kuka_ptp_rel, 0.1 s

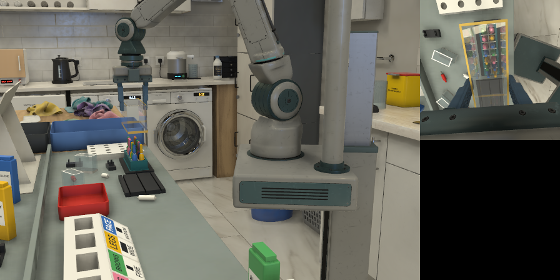R joints -30 15 -40 113 12 56 50, 486 -34 197, 0 0 -100, -92 -40 0, 58. Torso joints 538. Base. Camera 110 1258 381, 11 -97 -21, -99 -11 -1

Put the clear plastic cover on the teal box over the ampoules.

PTP_REL {A1 1.08, A2 1.42, A3 0.56, A4 0.63, A5 1.27, A6 -1.71, A7 -1.41}
GRIP(53.8)
